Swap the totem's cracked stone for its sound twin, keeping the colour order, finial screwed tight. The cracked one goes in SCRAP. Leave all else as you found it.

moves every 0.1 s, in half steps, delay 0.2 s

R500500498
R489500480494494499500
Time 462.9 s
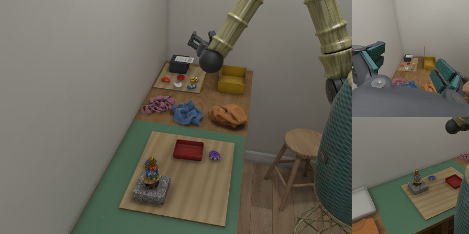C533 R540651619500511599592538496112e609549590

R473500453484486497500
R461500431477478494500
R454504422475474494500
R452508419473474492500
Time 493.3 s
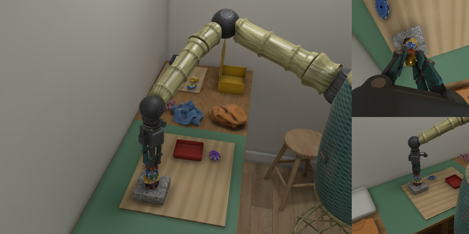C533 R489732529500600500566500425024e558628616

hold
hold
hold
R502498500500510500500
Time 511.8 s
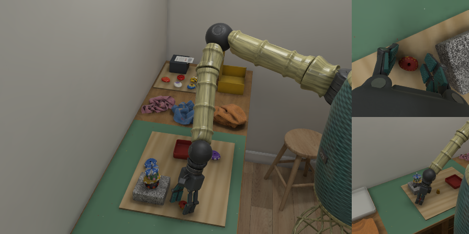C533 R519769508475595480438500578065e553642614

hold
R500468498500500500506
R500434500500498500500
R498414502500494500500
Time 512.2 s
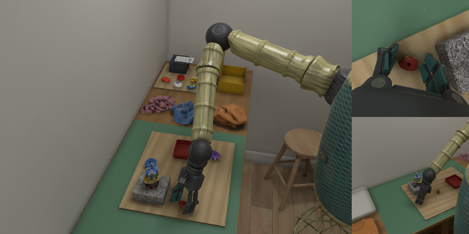C533 R519769508475595480438500578065e553642614

R493408505500490500500e530434517
R484410510500488500500e535438522
R473414518500488500500e537442522
R461420526500488500500e537450522
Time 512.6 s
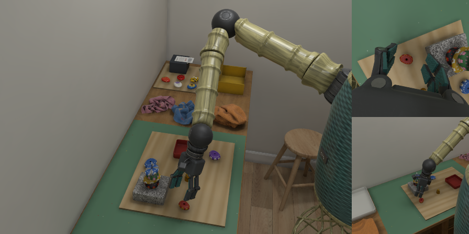C533 R518749509476595478433500575071e558629617

R450428532502488500500e535464524
R441444539502488500500
R432458546500488500500
R429472551500488498500
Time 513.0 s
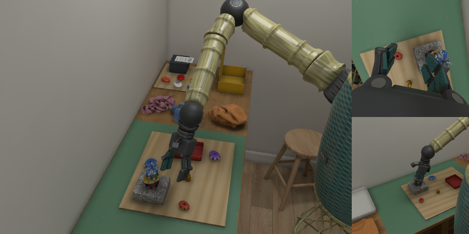C533 R509732515478595477427500568071e567618622

R433484548500490500500
R443492539500492502500
R461498528500494500500
R479500515
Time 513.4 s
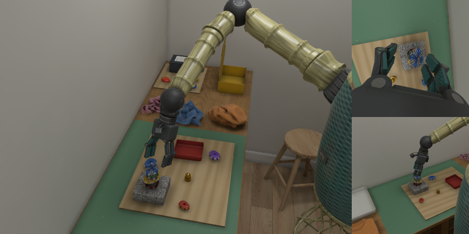C533 R494727526481595474421501562071e571619627

hold
R500498498502500502500
hold
hold
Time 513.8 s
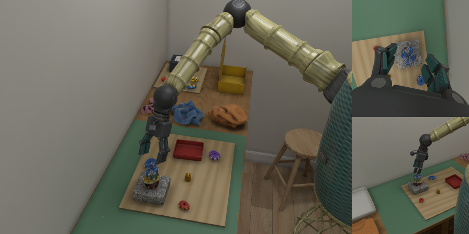C533 R490727529481595474420501560071e571621628

hold
R495520493500500500497
R490540486
R488552486
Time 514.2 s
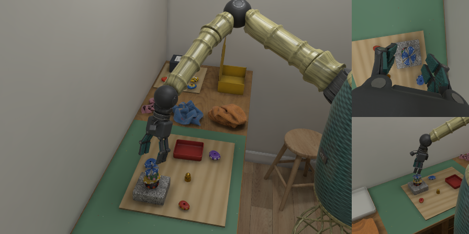C533 R490727529481595474420500560071e571621628

R491552490
R499544496
R500530498
R500514498
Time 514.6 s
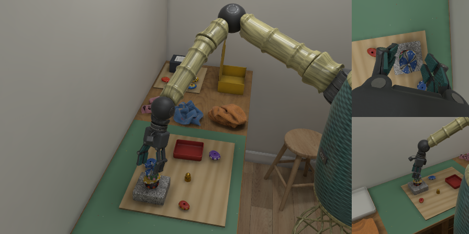C533 R488739527481595474420500560068e565625624

hold
hold
R500498500
R500500500500500500469
hold
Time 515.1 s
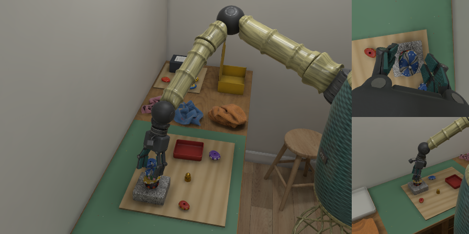C533 R488742526481595474420500560068e564627623

hold
hold
hold
hold
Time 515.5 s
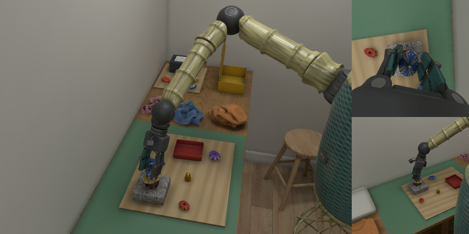C533 R488742526481595474420500560047e564627623

R500472498
R500446498
R500436500
R504438503
R513440518500510500500
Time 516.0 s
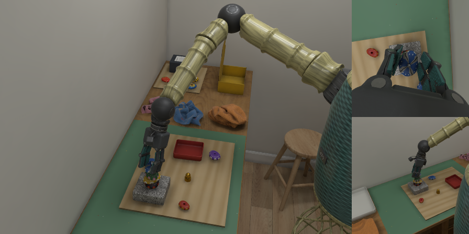C533 R488736526481595474420500560047e566624624

R528448541500522498500
R542466568500528500500
R552484581500532500500e575496565
R557498588500534498500
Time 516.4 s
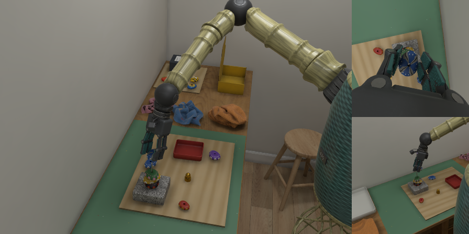C533 R491723531479595476425500566047e573618629

R556504590500534498500
R557508588500534498500
R557510588502534498500
R557516588502534500500
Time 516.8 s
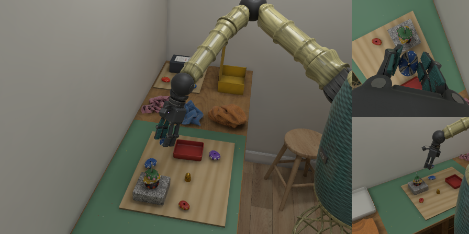C533 R502722550473595481444500583047e591619643

R557520588500534500500
R555528586500534498500
R553538584502534498500e584564546
R550548579502534498500
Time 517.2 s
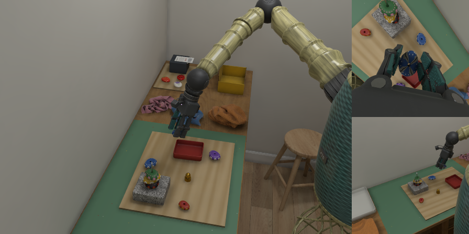C533 R515725570469594489467501595047e611626657

R547562572502534498500
R537574559502534500500
R527582543500534500500
R516574525500526500500
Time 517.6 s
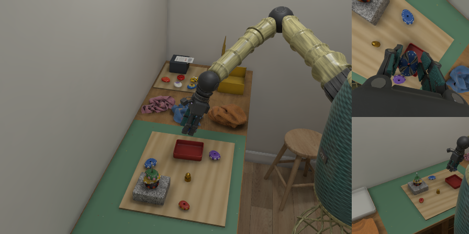C533 R526735588468595497493501600047e628640665

R509558510502518498500
R502528502502510498500
R500508498500504500500
R502498498
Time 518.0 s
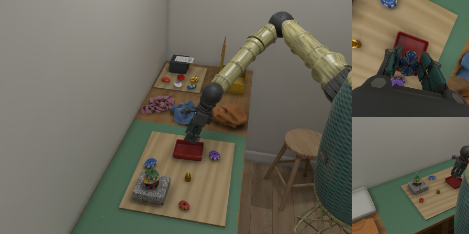C533 R530751594468595504513500599047e627644666

hold
hold
hold
hold
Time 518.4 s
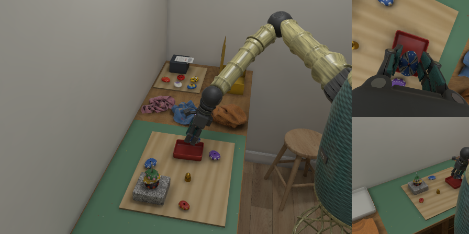C533 R530752594468595504515500599047e627644666

R486528498500504500500
R472556496500506500500
R479562494
R494552497
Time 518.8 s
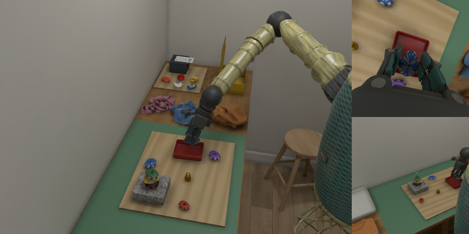C533 R529755594468595505516501599047e623643664

R504536501
R504524499
R500512498
hold
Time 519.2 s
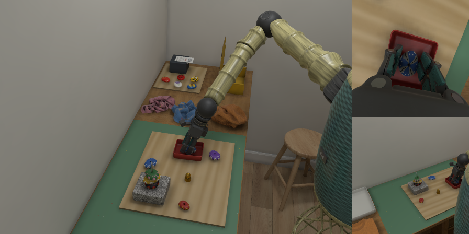C533 R526766594469595505517500598047e614643661

hold
R498504500500500500510
R498502500
hold
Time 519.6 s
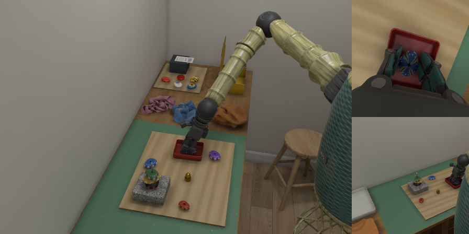C533 R526768594468595505517500599047e613644661

R500496500
R500488500
R500476498
R500460498
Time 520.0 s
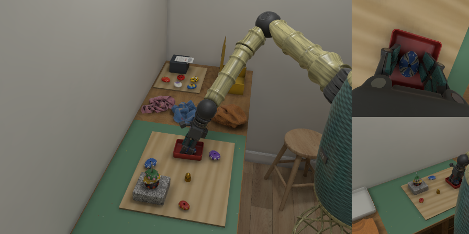C533 R526768594469595505517500599057e613644661

R500452498
R502468498
hold
hold
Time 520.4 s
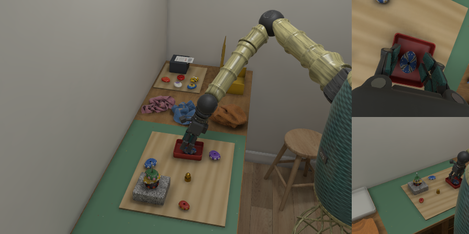C533 R526760594468595505517501599057e617642662

hold
R472490483500508500531
R441484466500516500500e422472467
R420488455502518500500
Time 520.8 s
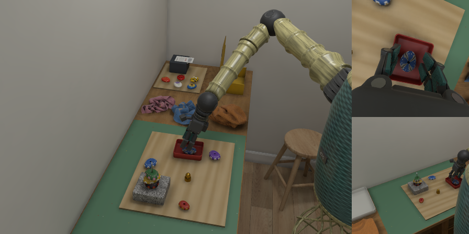C533 R526759594468595505517500599057e618642663

R415492450502520500500
R413492447500520500500
R415496450500520500500
R415498452500520502500
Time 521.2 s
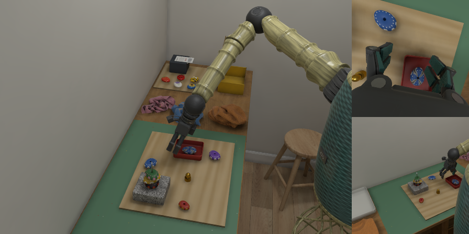C533 R510757585469595510530500595088e597635652

R418498454500520502500
R433498461500516502500
R454498472500510502500
R476498486500506502500
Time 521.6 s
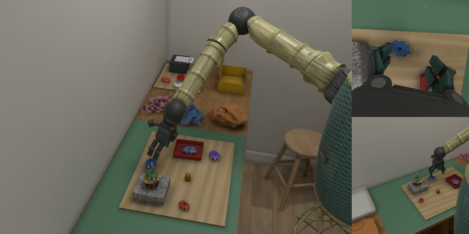C533 R491757575471595514545500589088e577633637

R495498495500502500500
hold
hold
hold
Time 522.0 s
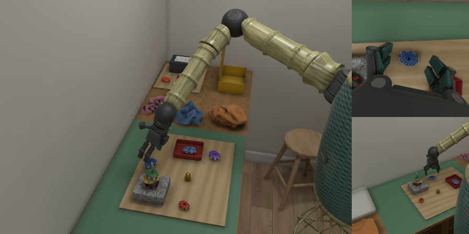C533 R485757571472595516550500587088e570633631

R495530505500500500497
R489558508
R491562507
R498546502
